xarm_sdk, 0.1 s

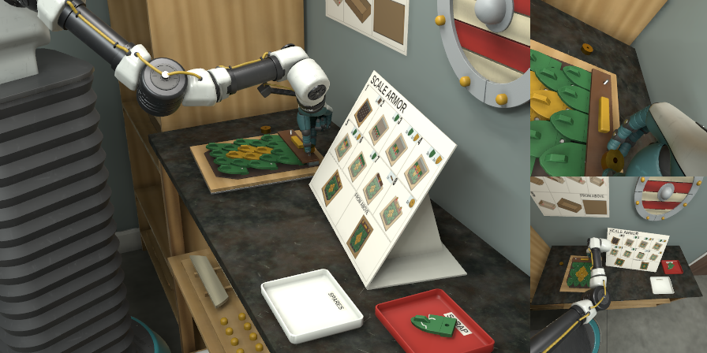R 463 -507 61, 0 0 -100, 80 60 0, 20, tips 15 28 124, 23 62 125, 6 64 125, -10 43 56, -22 42 51. Base. Camera -675 -1574 748, 61 66 -44, 72 -69 -4
arm.set_servo_cartesian([463.0, -506.8, 61.2, 179.9, 0.1, 126.9])
arm.set_gripper_position(174)
arm.move_thumb(15.1, 28.1, 124.4)
arm.move_index(23.5, 61.9, 125.3)
arm.move_middle(6.2, 63.6, 125.0)
arm.move_ring(-10.5, 42.8, 55.8)
arm.move_little(-21.9, 41.7, 51.0)
base.move(0.0, 0.0, 0.0)

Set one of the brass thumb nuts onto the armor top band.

arm.set_servo_cartesian([463.7, -506.4, 59.5, 179.6, 0.0, 126.9])
arm.set_gripper_position(43)
arm.move_thumb(16.3, 40.0, 121.4)
arm.move_index(22.4, 55.7, 123.4)
arm.move_middle(6.1, 58.8, 123.3)
arm.move_ring(-10.7, 43.2, 55.5)
arm.move_little(-21.4, 41.6, 50.9)
base.move(-0.1, -0.1, 0.0)
